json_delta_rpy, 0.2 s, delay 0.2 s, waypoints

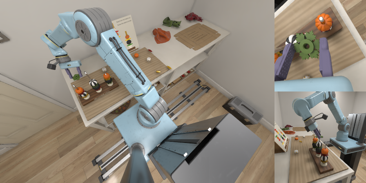R 508 275 242, -50 22 -84, 41 91 0, 47. Camera -8 148 702, 37 -27 -89, -58 -81 0

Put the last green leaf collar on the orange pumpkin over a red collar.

{"arm": {"position": {"x": -4.6, "y": 10.6, "z": 4.0}, "rotation": {"roll": 0.0, "pitch": 0.0, "yaw": -1.0}, "grip": 0.53}}
